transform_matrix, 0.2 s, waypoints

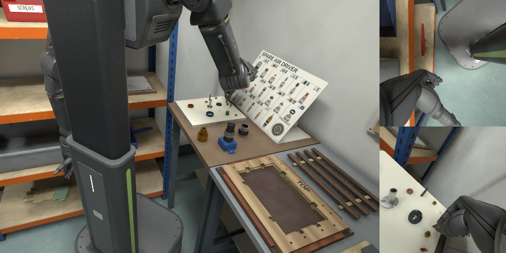R 557 -178 843, 0 0 -100, 61 80 0, 0, tips 13 32 104, 14 43 105, 6 36 62, -8 34 54, -18 33 49. L -111 273 585, -81 -5 -58, -56 -18 81, 81, tips 13 10 103, 18 -89 104, 3 -90 105, -11 -90 102, -24 -88 86. Base. Camera -521 -512 1375, 75 37 -55, 49 -87 9
right matrix: -0.796 0.605 -0.002 0.557 0.605 0.796 -0.001 -0.178 0.001 -0.002 -1.000 0.843; gripper: 0.000; thumb: 0.013 0.032 0.104; index: 0.014 0.043 0.105; middle: 0.006 0.036 0.062; ring: -0.008 0.034 0.054; little: -0.018 0.033 0.049
left matrix: 0.148 -0.563 -0.813 -0.111 -0.982 -0.182 -0.053 0.273 -0.119 0.806 -0.579 0.585; gripper: 0.081; thumb: 0.013 0.010 0.103; index: 0.018 -0.089 0.104; middle: 0.003 -0.090 0.105; ring: -0.011 -0.090 0.102; little: -0.024 -0.088 0.086
base: 0.000 0.000 0.000

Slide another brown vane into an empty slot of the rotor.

right matrix: -0.861 0.508 -0.021 0.551 0.508 0.861 0.013 -0.181 0.025 0.001 -1.000 0.870; thumb: 0.013 0.038 0.103; index: 0.015 0.036 0.103; middle: 0.006 0.036 0.059; ring: -0.008 0.034 0.052; little: -0.018 0.033 0.048
